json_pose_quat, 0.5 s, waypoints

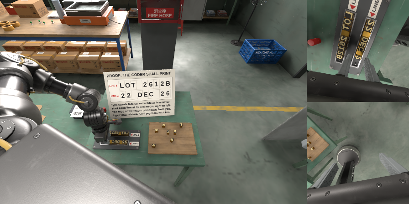R 440 -317 396, 0 0 -100, 0 -100 0, 110. L 285 402 59, 1 0 -100, -85 -52 0, 33. Base. Head 28 50. Camera 117 37 743, 57 30 -76, 47 -88 0
{"right": {"position": [0.440, -0.317, 0.396], "rotation": [0.000, 1.000, 0.000, 0.000], "gripper": 0.110}, "left": {"position": [0.285, 0.402, 0.059], "rotation": [0.000, -0.872, 0.490, -0.003], "gripper": 0.033}, "base": [0.000, 0.000, 0.000], "head": [0.487, 0.871]}

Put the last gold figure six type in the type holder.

{"right": {"position": [0.441, -0.318, 0.395]}, "left": {"position": [0.366, 0.318, 0.068], "rotation": [-0.001, -0.987, 0.162, 0.000]}, "head": [0.485, 0.871]}
